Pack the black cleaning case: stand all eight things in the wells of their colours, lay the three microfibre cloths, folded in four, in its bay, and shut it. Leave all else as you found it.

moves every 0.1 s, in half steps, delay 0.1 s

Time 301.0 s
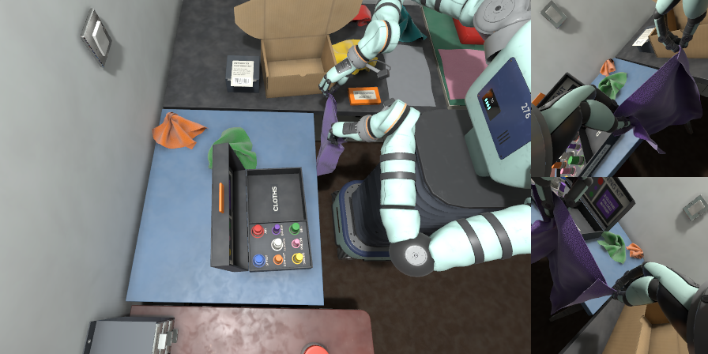C567 R551680392500600500402501479000t512543602i518552605m504548604e606640465 L551681350502599510598500480000t513466605i518459605m505462605e577652267

R484548499 L484548499493498502500
R479546499500502503500 L479546499493498502500
R476544499500504503500 L477544498493498502500
R477542498 L477540498494498503500
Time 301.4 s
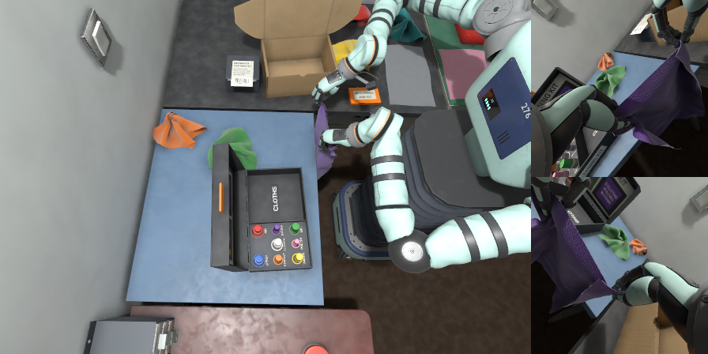C567 R547690392500600500402500480000t512543602i518552605m504548604e606648462 L548690350501600505598500481000t513466605i518459605m505462605e578656269

R476536499500502500500 L476534499494498503500
R473528499 L473528499496498502500
R473522499 L473522499
R472518498 L472518498
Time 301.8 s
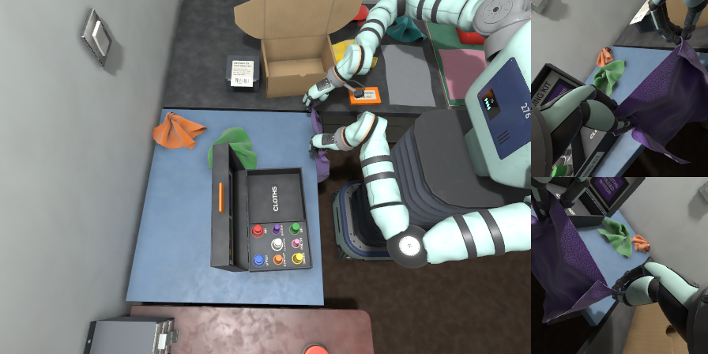C567 R541698392501600500402501482000t512543602i518552605m504548604e605653459 L541698350501600500599499483000t513466605i518459605m505462605e579658272

R472514498 L472516498
R470514499 L472514498
R470514499 L469514498
R470514499 L469514498
